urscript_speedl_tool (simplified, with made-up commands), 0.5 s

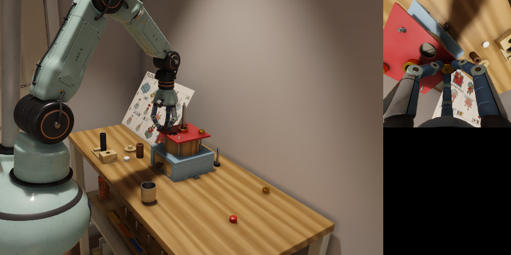R -77 472 1229, 0 100 0, -76 0 65, 19, tips 0 -17 147, 16 8 146, -15 9 146. Base. Camera 641, 2 36 93, 100 -5 0

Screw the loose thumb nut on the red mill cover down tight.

speedl(in_tool([0.000, 0.000, 0.000, 0.00, 0.01, 2.25]), a=5)
rq_move(247)
set_thumb([0.000, 0.000, 0.000])
set_index([0.000, 0.000, 0.000])
set_middle([0.000, 0.000, 0.000])
set_base([0.000, 0.000, 0.000])
